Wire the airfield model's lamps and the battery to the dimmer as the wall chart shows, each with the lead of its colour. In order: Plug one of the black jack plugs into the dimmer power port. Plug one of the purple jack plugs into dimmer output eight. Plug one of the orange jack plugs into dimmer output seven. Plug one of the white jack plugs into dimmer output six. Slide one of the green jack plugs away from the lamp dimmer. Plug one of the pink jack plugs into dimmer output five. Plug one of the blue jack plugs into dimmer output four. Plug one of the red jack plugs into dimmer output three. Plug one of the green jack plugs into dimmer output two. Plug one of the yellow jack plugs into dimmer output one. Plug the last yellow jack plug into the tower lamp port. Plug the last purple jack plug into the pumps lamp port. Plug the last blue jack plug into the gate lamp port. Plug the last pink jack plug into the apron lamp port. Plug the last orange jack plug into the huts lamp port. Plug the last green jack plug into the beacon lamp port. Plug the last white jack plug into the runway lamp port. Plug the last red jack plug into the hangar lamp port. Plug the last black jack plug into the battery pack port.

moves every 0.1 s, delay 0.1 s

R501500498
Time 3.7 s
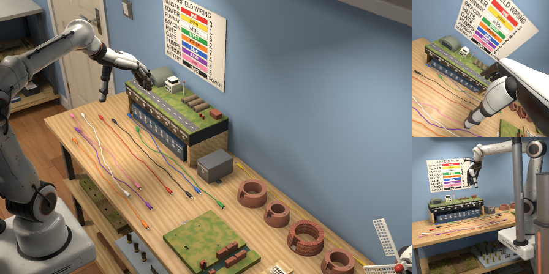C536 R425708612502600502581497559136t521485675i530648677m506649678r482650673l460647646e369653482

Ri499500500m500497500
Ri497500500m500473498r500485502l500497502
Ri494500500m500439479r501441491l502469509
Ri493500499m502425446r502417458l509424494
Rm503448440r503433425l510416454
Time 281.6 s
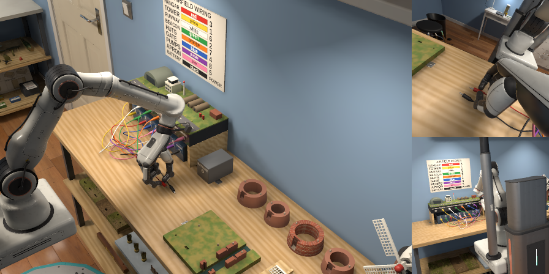C536 R458787575522596481420507440000t524552655i526578657m509562592r486558582l470558574e394679559

R484467512498489500500i501495497m500502498l500501499
R480467516498487501500t501506497i501494497r500502500
R476468518498487501500t501507497m500501500
R474470520498487500500i501493497m500500501
R472474523498486500500t501508496i501492496
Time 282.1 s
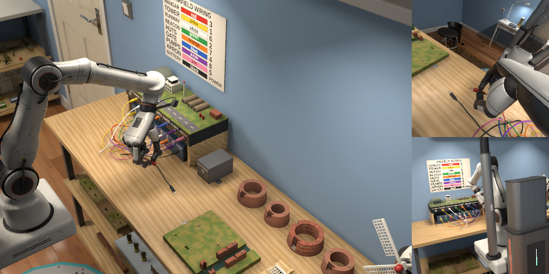C536 R448768584527595484437505423000t524552655i526578657m509563590r486560581l469559573e380671556

R472478525498487501500t502509496i502491495
R471482527498487501500t501510496
R469486529498486501500
R469489530499487501500m500501499r499501499
R469492531499487500500
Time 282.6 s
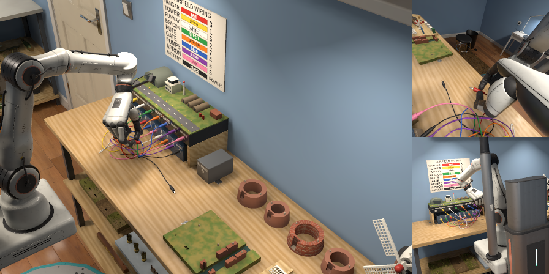C536 R431757600530595489459502409000t524553655i526577657m509563591r486560581l469559573e366666554

R470494531499486500500
R470495532499486500500
R471495532499487500500
R472497532499487501500
R473498533499486501500
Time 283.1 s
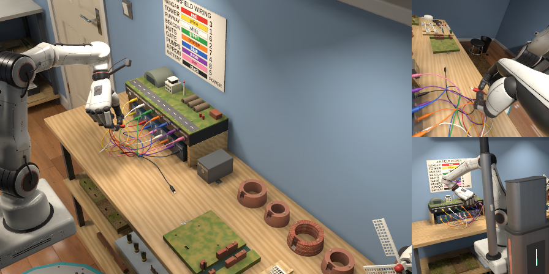C536 R415753619533594494484500401000t524553655i526577657m509564590r485561580l469559573e359665556

R474499534499486500500
R475500535499486500500
R476501536500486500500
R478502537500486499500
R479503537500486499500
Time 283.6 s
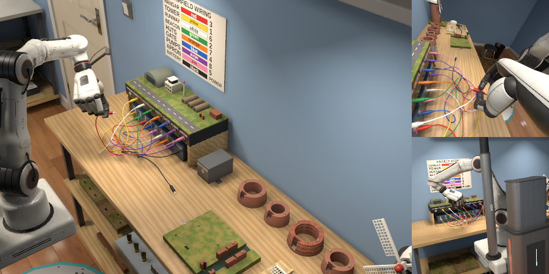C536 R401752637534594500507497400000t524553655i526577657m509564590r485561580l469559573e355667564

R481504538500486500500
R484506538500485500500
R489508540500485499500
R494509541500486499500
R503512541500486499500
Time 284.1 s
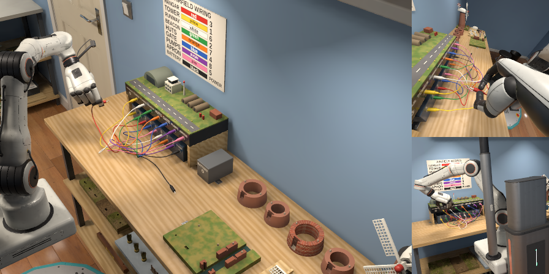C536 R391754663535593507535494407000t524553655i526577657m509564590r485561580l469559573e351673577

R513515538501485499500
R519517533501486499500
R521515526501488499500
R520513518501491499500
R517511511502494500500
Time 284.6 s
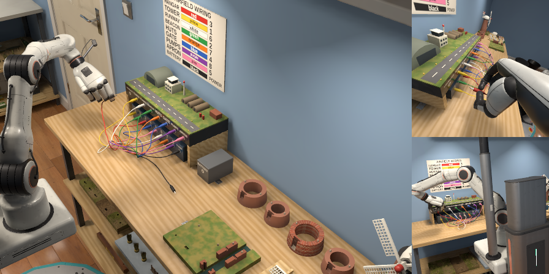C536 R397761683534593514556492417000t524553655i526577657m509564590r485561580l469559573e352681589

R512508505
R507503499
R504501497501499499500t501508496i501492496m500500499r500501499l500501499
Rt501505497i501494497
Rt501504498i501495498l501500500
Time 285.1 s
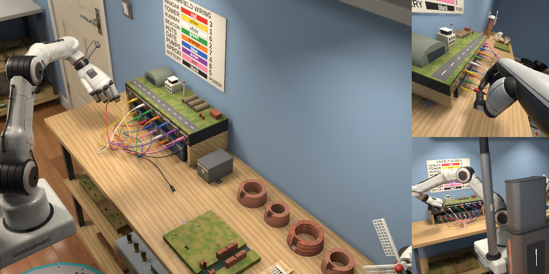C536 R400764686534593516559493420000t524553655i526577657m509564589r485561580l468560572e353683590

Rm500500501
Rt501505498
R502499496r500499500
hold
hold
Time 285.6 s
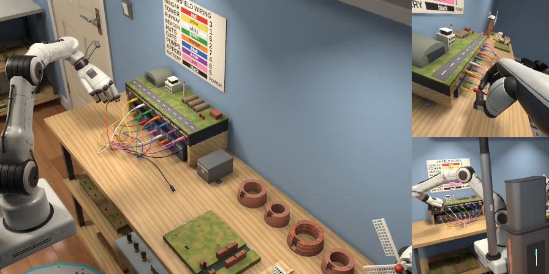C536 R400763685534593517559493420000t524552655i527577657m509564590r486561580l469559572e353682590

hold
R508500501498501502500
R514500505496503505500
R518500507494505506500t501506497
R518501506494505506500t501507497i501494497r500501500
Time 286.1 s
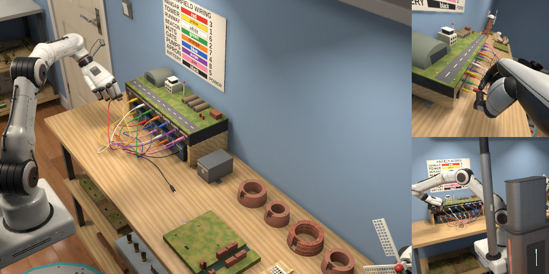C536 R403763687530595512556492418000t524552655i527577657m509564590r486560580l469559573e355686593

R514503503497503504500t501508496i501493496
R511504499t501509496i501492496m500500499r500501499
R507502496i501491495
R505501495i501492496
R504502494t501506497i501495497
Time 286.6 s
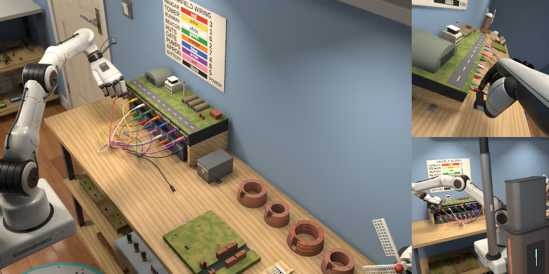C536 R409763691525597507553492416000t524552655i526577657m509564589r486561580l469559572e359696602

R504502493t501505498i501496498
Rm500500501
Ri501495498
Rt501506497i501494497
Rt501507497i501493496
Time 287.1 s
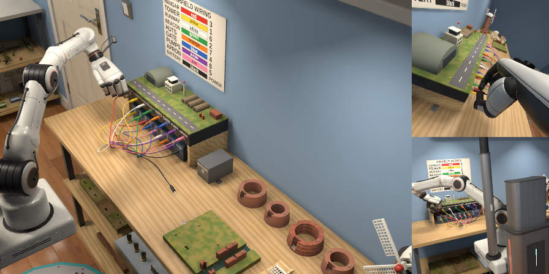C536 R409762692526596508553493416000t524552655i526578657m509564590r486561580l469559572e360696603

Rt501508497i501492496m500500499
R503504490t502513494i502488493m500499501r500499501
R505505491t503519490i504482489
R506505491i504481488r499500500
R506505490t504520489m500501499
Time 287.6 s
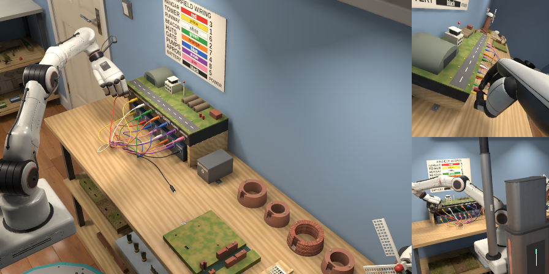C536 R409763693526596508553493416000t524553655i526578657m509563590r486560580l469559573e360697603

R505505490
R505505490r500501499
R507506490
R508506491
R509506491
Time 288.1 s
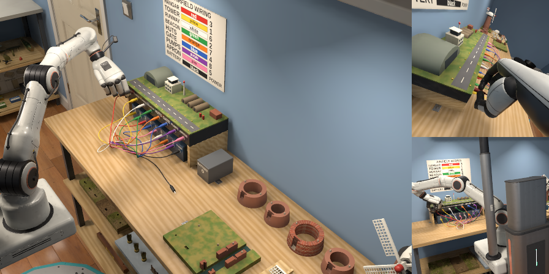C536 R410763693525596509553494415000t523554655i526578657m509564589r486561580l469559573e360698603

hold
R507507489
hold
hold
R508509488
R510510488
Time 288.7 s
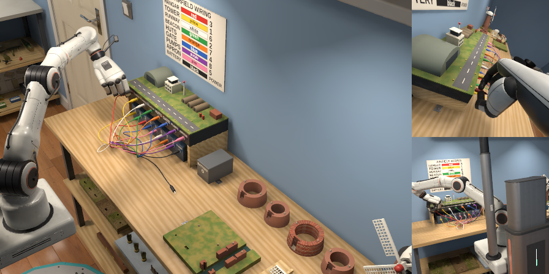C536 R411762694525596509552494415000t521554654i526578658m509564589r486561580l469559573e361699604

R511510489
R511510489
hold
R506508488
hold
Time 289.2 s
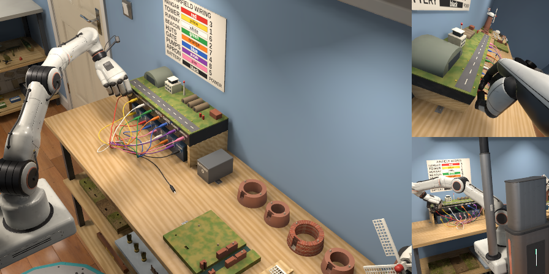C536 R413763694526596509553493416000t521554654i527578657m509564589r486561580l469559573e361699604

hold
R503507485497499500500t504514493i502485491
R500508483t502505498i501495498
R499508483t500500499i501501500
Rt499500500i500502501
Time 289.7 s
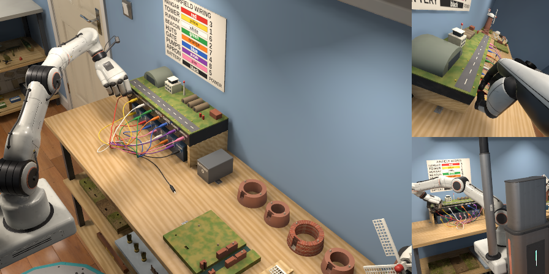C536 R412763694526596508554492416000t522552655i526577657m509564589r486561580l469559573e361698604

Rt498500500i500504501
Rt498500500i499504500
Rt499496500i499507500m500499503r500499502l500499502
Rt501491501i499509499m500499508r500500505l500500504
Rt502491501i499507499m500497510r500499506l501497507
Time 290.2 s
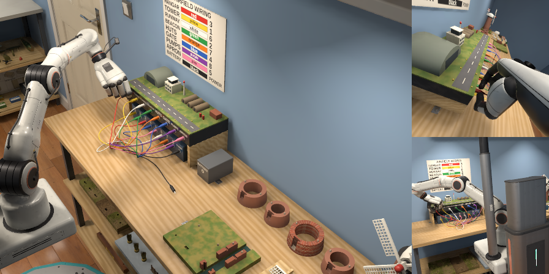C536 R412764693525596507553492416004t522548655i526583657m509564590r486561580l469559573e361698603

Rt502495499m499499510r500499504l501499504
Rt501501499m499500507r500496506l501497505
R501504490t501503499m500500503r500497505l501498504
R501503489m500500503r500498505l501498504
R496498486499500500500r500500503l501500503
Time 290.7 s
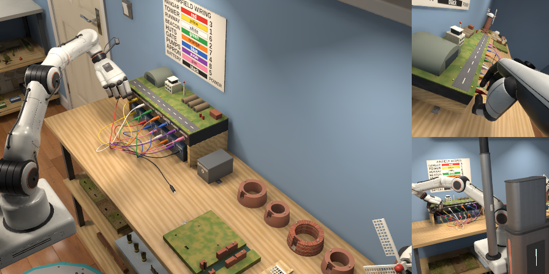C536 R412764692525596507553492416012t524542654i525590656m509562603r486557590l469555582e361698603

R491489481500502500500r500500502
R492483472499505500500l500501501
R499482461498509501500r500500501
R511485454498512501500
R523488451498512501500
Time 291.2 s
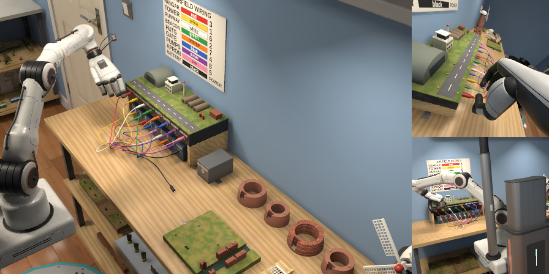C536 R408757684525597506545494411011t525543654i525590657m509561605r486557593l470555585e360690597

R530492451498512501500
R531495450498512501500
R531498450498512500500
R530499450498512500500
R530501450498513501500
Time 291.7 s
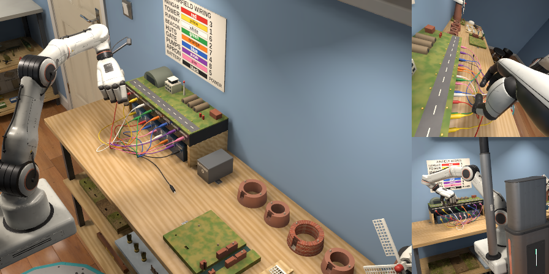C536 R419752660524597500520495402011t525543654i525590657m509561605r486557594l470556585e365680585

R529502449498514501500
R527502449499514502500
R526502450499514502500
R526502451499515501500
R526502451499515501500
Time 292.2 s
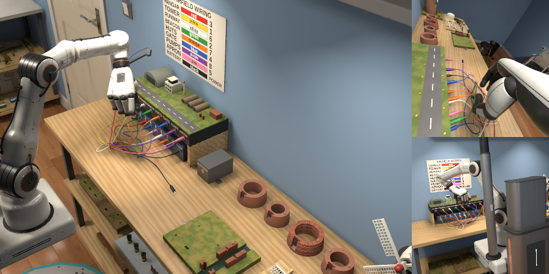C536 R432751635521598496495497400011t525543654i525590657m509561605r486557594l470556585e371675573

R526501451499514501500
R527502451499514501500
R526502451499515501500
R526502452500515501500
R526502452500515501500
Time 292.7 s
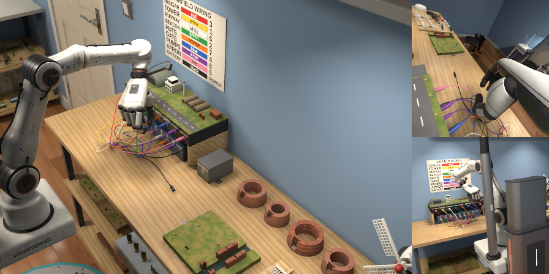C536 R445751609518598491468497405011t525543654i525590657m509561605r486557594l470556585e377673564

R526503452500514501500
R525505453500514501500
R524507453500514501500
R524514455500514501500
R523521458500514500500
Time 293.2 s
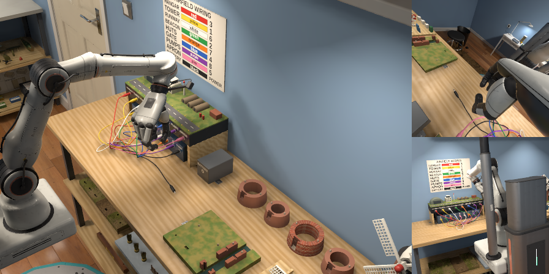C536 R458752583513599489444498417011t525543654i525590657m509561605r486557594l470556585e386673557

R521530462500514500500
R518536467501514500500
R515542473501514500500
R512545480501514500500
R508547492501514500500
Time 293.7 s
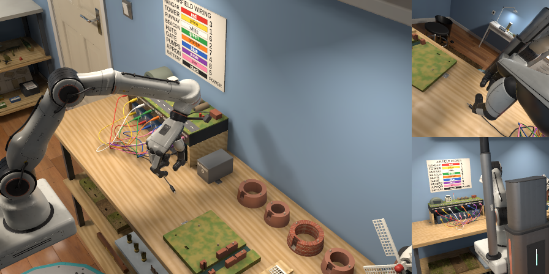C536 R468769564509599488423499436011t525543654i525590657m509561605r486557594l470556585e399680553

R505546504501514499500
R500533518501511499500
R496517529501508499500
R494506529501504499500
R495503522
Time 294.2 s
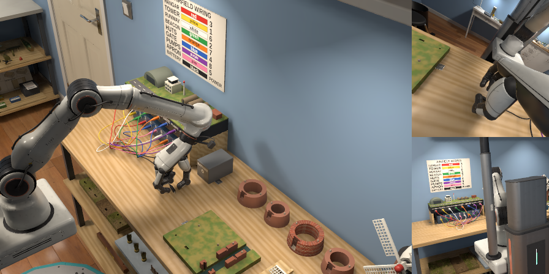C536 R470789568506599486410499456011t525543654i525590657m509561605r486557594l470556585e409690555

R498501511
R500500504
hold
hold
hold
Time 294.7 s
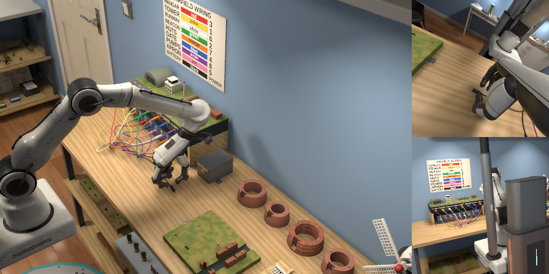C536 R468789574506599487410500456011t525543654i525590657m509561605r486557594l470556585e409691558

hold
R501501500
R502502501
hold
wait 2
R500503497502500500500t500504500i500496500
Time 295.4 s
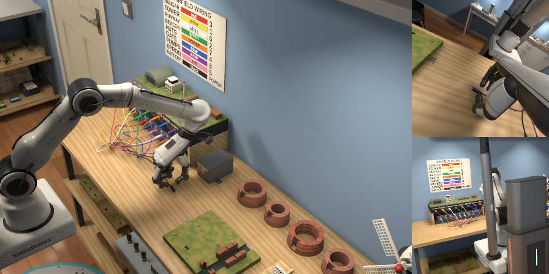C536 R468790574506599487410500456011t525543654i525590657m509561605r486557594l470556585e409691558

R499506495502500501500i501495500
R500509496t500504500i501495500
R501511499t500503501i501495500
R501509500t500502500i500495500
R501506500t500503500i500495500
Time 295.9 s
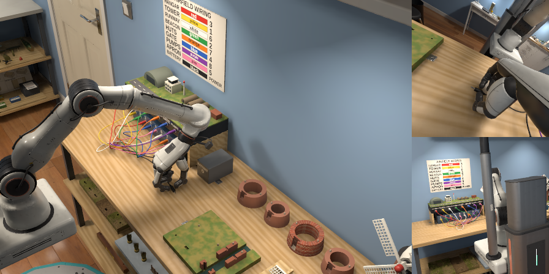C536 R468793573505599489410500456004t525548655i526584657m509561605r486557594l470556585e410691557

Rt499503500i500495500
Rt499503500i500495500
Rt500501499i500498499
Rt501505497i501494496m500500497r500501497l501500497
Rt502510495i502490494m500500495r500500496
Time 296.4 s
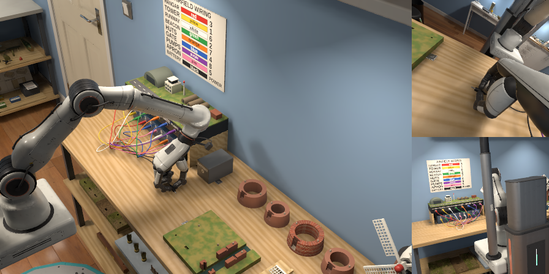C536 R468794573505599489410500456000t524551655i526579657m509561605r486557594l470556585e410692557

Rt502512495i503489494r500500496l501501496
R501501499i502489494m500500495r500500496l501501496
R503499494i501490495m500500496r500500496
R504498489t501509496m500500496r500501496l500501497
R505497485500499500500i502491496m500500496r500501496l500501497
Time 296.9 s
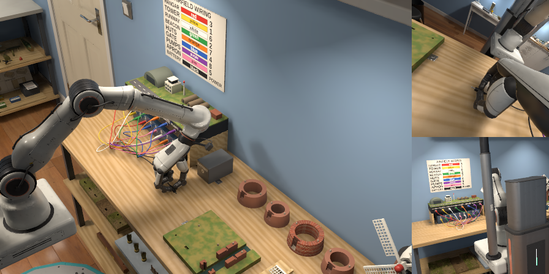C536 R468794572505599489410500456000t525552654i526578656m509562597r486557587l470557579e410691557

R505496483500496500500m500500496r500501496l500501497
R504496485499492499500t501508497m500500496r500501496l500501497
R504497490498487499500i501492496m500501496r499501497l500501497
R503498492498484499500r499501497
R503497492498483498500m500502498r499502498l500501498
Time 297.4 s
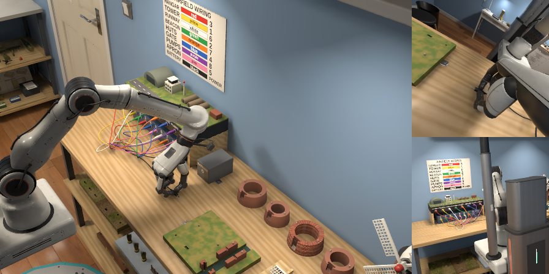C536 R470792565508599489418500443000t524552654i526578656m509562590r486559581l469559573e408688555

R503496491498482498500
R504496492498482498500r500502499
R505496494498483498500
R505495496498483498500
R505494499498483498500
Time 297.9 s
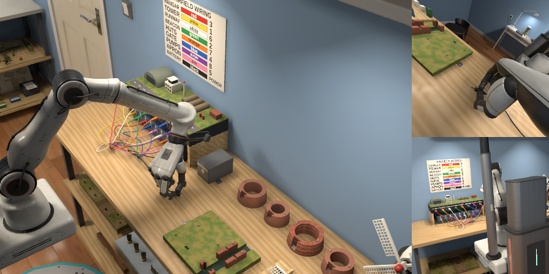C536 R472789561515598490441501419000t524552654i526578657m509564589r486561579l469560572e400682554

R505494502498482497500
R504495505498482497500
R504496505499483497500
R503496507499483498500
R503497507499483498500
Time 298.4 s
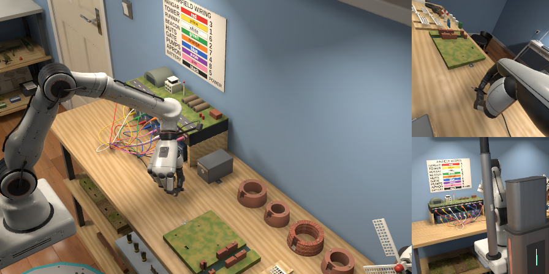C536 R475786563522597493469500405000t524552654i526578657m509564589r486561579l469560572e391675554

R503497507500483497500
R502498507500483497500
R503498507500482497500
R503498506501482497500
R504498506501482497500
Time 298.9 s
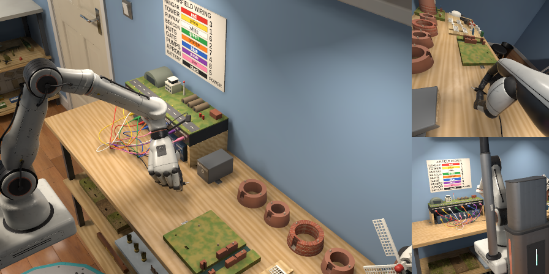C536 R476784568529596501505500400000t524552654i526578657m509564589r486561579l469560572e382670551

R504498507501483498500
R504499507501483498500
R504500506501483497500
R505501506501482497500
R505502506501483498500
